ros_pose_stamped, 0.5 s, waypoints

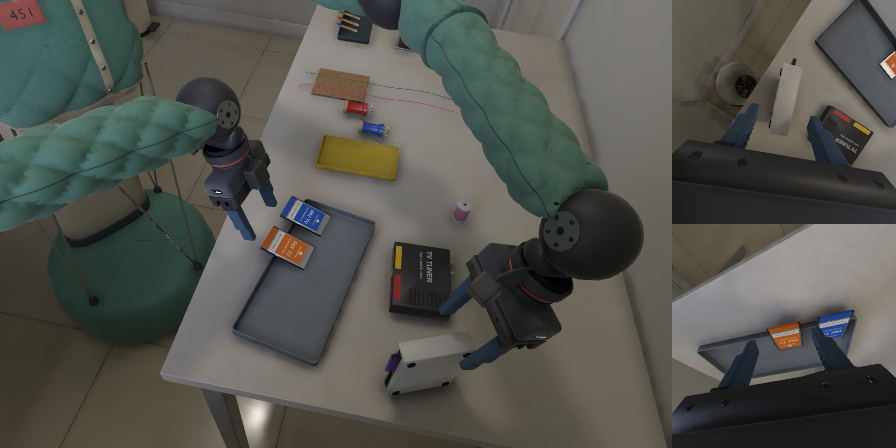R 636 58 75, 30 12 -95, -39 92 0, 70. L 1006 80 158, -19 -28 -94, -83 56 0, 64. Camera 1036 -242 686, -38 49 -78, 72 69 8
right_pose: {position: {x: 0.6357, y: 0.0576, z: 0.0750}, orientation: {x: -0.197, y: 0.966, z: 0.032, w: 0.162}}
right_gripper: {position: 0.0700}
left_pose: {position: {x: 1.0061, y: 0.0797, z: 0.1580}, orientation: {x: 0.461, y: -0.870, z: 0.081, w: 0.154}}
left_gripper: {position: 0.0643}

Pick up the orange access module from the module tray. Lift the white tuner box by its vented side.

right_pose: {position: {x: 0.6527, y: 0.0637, z: 0.0272}, orientation: {x: -0.200, y: 0.965, z: 0.038, w: 0.164}}
left_pose: {position: {x: 0.9901, y: 0.0551, z: 0.0758}, orientation: {x: 0.461, y: -0.870, z: 0.081, w: 0.154}}
